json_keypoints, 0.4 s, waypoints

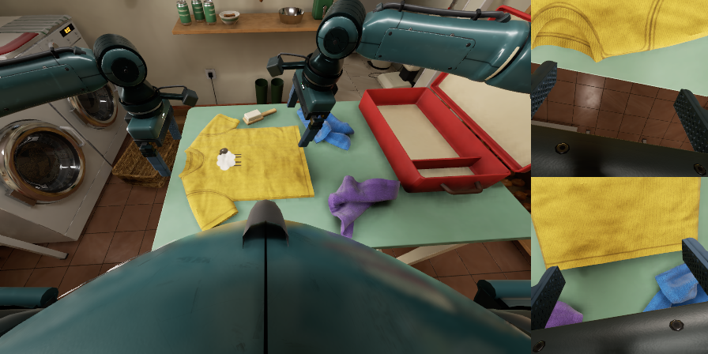R 493 -78 180, 19 17 -97, 96 18 22, 110. L 433 230 138, 0 1 -100, -100 -5 0, 110. Base. Head 0 54. Camera 102 0 496, 58 0 -81, 0 -100 0
{"right": {"points": [470.4, -97.5, 296.5, 430.4, -89.4, 166.3, 555.1, -65.7, 194.4]}, "left": {"points": [433.1, 229.3, 257.9, 367.7, 226.8, 138.1, 497.6, 233.5, 137.7]}, "base": [0.0, 0.0, 0.000], "head": [0.001, 0.949]}

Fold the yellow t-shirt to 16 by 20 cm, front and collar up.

{"right": {"points": [459.4, -119.0, 288.2, 395.3, -121.6, 167.7, 525.0, -113.8, 168.6]}, "left": {"points": [433.1, 229.2, 255.8, 367.8, 226.8, 136.1, 497.6, 233.5, 135.6]}, "base": [0.1, 0.1, 0.000], "head": [0.004, 0.949]}
